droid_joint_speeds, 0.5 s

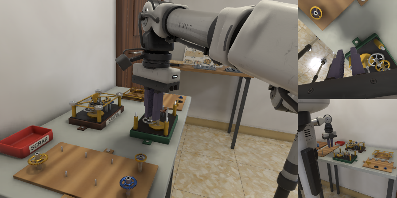R joints -82 101 70 129 70 98 67, 576 93 104, 0 0 -100, 89 -45 0, 15. Torso joints 525. Base. Camera 470 513 294, 25 -91 -33, -96 -29 6

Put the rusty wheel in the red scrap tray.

[0.61, 0.06, -0.01, 0.03, -0.05, -0.05, 1.04, 0.87, -0.001, 0.000, 0.000, 0.000]
